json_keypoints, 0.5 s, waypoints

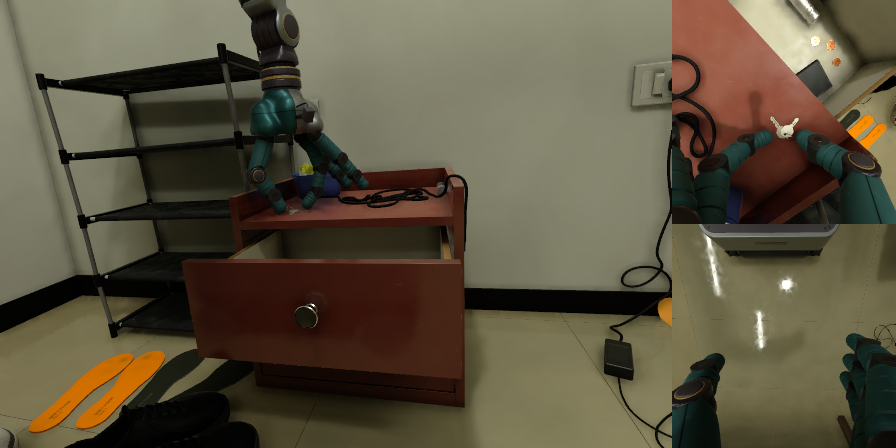R 650 55 410, 0 0 -100, 0 100 0, 202, tips 0 -119 232, 37 116 235, 0 116 235, -37 116 235. L 61 887 197, 0 0 -100, -71 -71 0, 38, tips 0 35 231, 37 -164 206, 0 -32 234, -37 -164 207. Camera 358 140 313, -26 94 -22, 97 25 -8
{"right": {"points": [650.4, 54.8, 530.3, 650.2, -56.1, 410.3, 650.2, 165.6, 410.2], "thumb": [0.0, -119.0, 232.1], "index": [36.8, 116.3, 234.7], "middle": [0.0, 116.3, 234.7], "ring": [-36.8, 116.3, 234.7]}, "left": {"points": [61.0, 887.4, 316.7, 40.3, 866.7, 196.8, 81.6, 907.8, 196.7], "thumb": [0.0, 35.0, 231.0], "index": [36.8, -164.5, 206.2], "middle": [0.0, -31.6, 233.9], "ring": [-36.8, -164.2, 206.6]}}

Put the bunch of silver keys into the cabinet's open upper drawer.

{"right": {"points": [650.2, 56.5, 530.4, 650.0, -54.5, 410.6, 650.0, 167.2, 410.3]}, "left": {"points": [58.9, 884.3, 301.8, 53.3, 879.2, 181.6, 67.5, 893.3, 182.1], "thumb": [0.0, 15.2, 225.2], "index": [36.9, -147.0, 220.0], "middle": [0.0, -1.1, 223.4], "ring": [-36.9, -147.3, 219.8]}}
